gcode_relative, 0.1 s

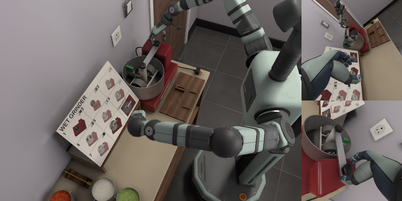R 539 -437 1066, -3 2 -100, 94 35 -2, 50, tips 13 8 104, 20 71 105, 5 71 105, -8 34 55. L 564 150 1145, 1 0 -100, -17 99 0, 45, tips 12 -11 104, 18 -68 106, 3 -68 105, -10 -69 102. Base. Camera 450 640 2085, 8 -55 -83, -100 -9 -4

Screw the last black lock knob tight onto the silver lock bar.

T1 G91 G1 X1.2 Y0.0 Z-5.6 A0.2 B0.0 C6.5 S50.2
